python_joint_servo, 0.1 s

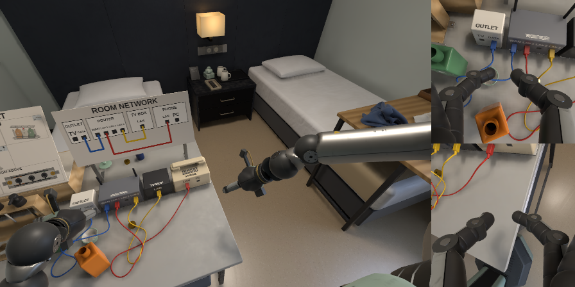R joints 97 69 -125 122 -26 -11 -153, 506 -212 949, 41 45 -80, 32 -89 -34, 22, tips 0 -20 145, 23 102 129, 0 19 147, -23 102 129. L joints -5 8 1 129 -15 -80 112, 546 258 975, 68 7 -73, 8 -100 -2, 18, tips 0 19 145, 23 -98 133, 0 -17 146, -23 -103 129. Torso joints 807. Base. Camera 132 -28 1540, 70 -24 -68, -33 -95 0
right.servo_j([1.687, 1.201, -2.178, 2.125, -0.452, -0.188, -2.662])
right.gripper.move(0.022)
right.move_thumb(0.000, -0.020, 0.145)
right.move_index(0.023, 0.102, 0.129)
right.move_middle(0.000, 0.019, 0.147)
right.move_ring(-0.023, 0.102, 0.129)
left.servo_j([-0.090, 0.139, 0.022, 2.250, -0.259, -1.401, 1.961])
left.gripper.move(0.018)
left.move_thumb(0.000, 0.019, 0.145)
left.move_index(0.023, -0.098, 0.133)
left.move_middle(0.000, -0.017, 0.146)
left.move_ring(-0.023, -0.103, 0.129)
torso.move(0.807)
base.move(0.000, 0.000, 0.000)

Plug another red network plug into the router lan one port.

right.servo_j([1.686, 1.199, -2.178, 2.124, -0.451, -0.189, -2.662])
right.move_index(0.023, 0.102, 0.130)
left.servo_j([-0.035, 0.024, 0.093, 2.292, -0.318, -1.501, 1.891])
left.move_thumb(0.000, 0.018, 0.145)
left.move_index(0.023, -0.103, 0.129)
left.move_middle(0.000, -0.016, 0.146)
